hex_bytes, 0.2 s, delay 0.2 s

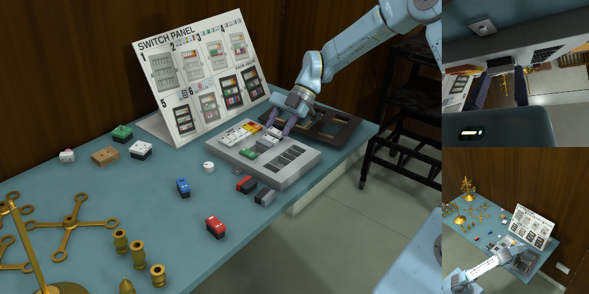R 167 595 941, -47 72 -51, 73 0 -68, 43. Camera 1475, 0 57 82, 100 0 0

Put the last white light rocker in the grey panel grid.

85580185A8008008008BB
